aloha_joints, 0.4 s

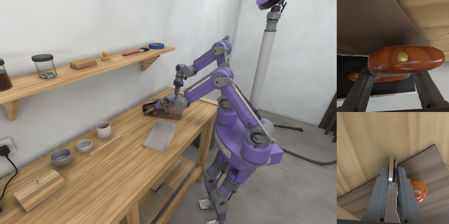R joints 58 17 128 13 87 -88, 264 -534 47, 15 8 -99, -50 87 0, 14. L joints -46 43 131 0 37 -4, 500 -368 26, 51 -57 -65, 75 66 0, 50. Torso joints 331. Camera 602 847 735, -17 -84 -51, -98 18 3
[-0.799, 0.744, 2.295, 0.004, 0.654, -0.074, 0.62, 1.005, 0.289, 2.239, 0.231, 1.522, -1.536, 0.17, 0.331]

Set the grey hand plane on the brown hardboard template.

[-0.802, 0.747, 2.301, -0.014, 0.648, -0.055, 0.85, 1.004, 0.293, 2.245, 0.234, 1.525, -1.535, 0.40, 0.331]
